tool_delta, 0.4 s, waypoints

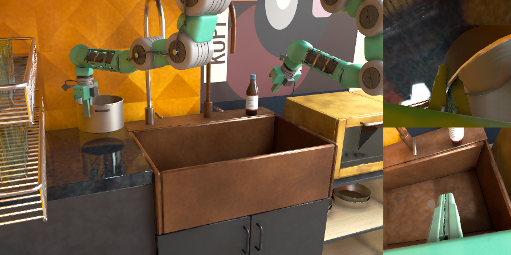R 342 374 1545, -24 77 60, 93 1 37, 0. L -414 456 1441, 0 100 0, 26 0 97, 6. Base. Camera 567, 0 33 95, 100 0 0

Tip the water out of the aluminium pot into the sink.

R501506497499500501500 L502502496496501500494
